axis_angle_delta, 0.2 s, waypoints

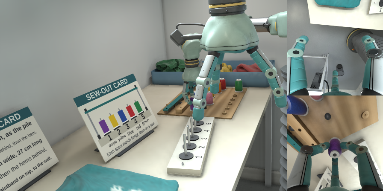R 427 -409 76, 0 0 -100, 4 100 0, 32, tips 0 -24 146, 21 12 146, -21 12 146. L 554 318 322, 0 0 -100, 0 -100 0, 142, tips 0 82 147, 71 -41 147, -71 -41 147. Camera 753 822 506, -9 -95 -29, -99 12 -11

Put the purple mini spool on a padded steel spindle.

right position: 2.8 5.1 2.3; rotation: 0.02 0.36 0.93 0.4; gripper: 1.7; thumb: 0.0 0.7 -0.3; index: -1.0 -0.5 -0.4; middle: 0.9 -0.5 -0.4
left position: 0.1 0.0 0.0; rotation: -0.49 0.48 0.72 0.1
